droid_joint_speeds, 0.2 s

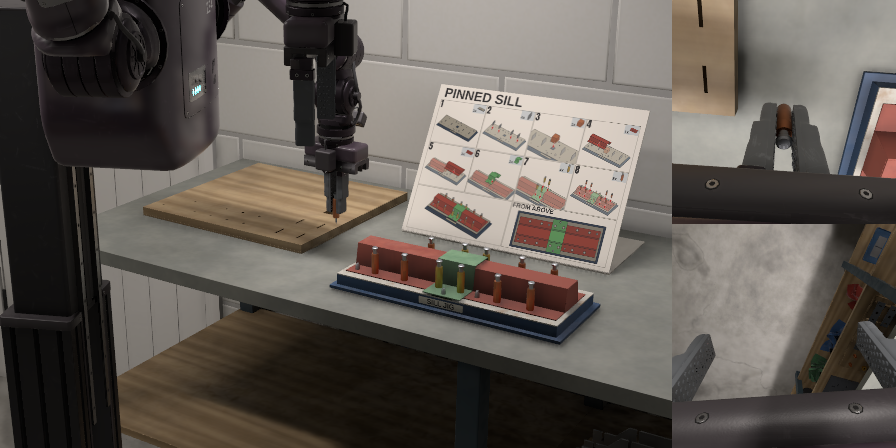R joints 1 137 27 126 -75 52 145, 350 -272 434, 0 0 -100, 0 100 0, 110. L joints 45 107 -81 125 -55 -9 -7, 243 436 94, 0 0 -100, 92 -40 0, 11. Torso joints 842. Base. Camera 593 -1474 746, -17 93 -33, 98 18 -1

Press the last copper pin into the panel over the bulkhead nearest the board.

[0.01, 0.00, 0.00, 0.01, 0.00, 0.00, 0.00, 0.00, 0.12, -0.79, 0.45, -0.25, -0.68, -0.12, 0.57, 1.00, 0.000, 0.000, 0.000, 0.00]
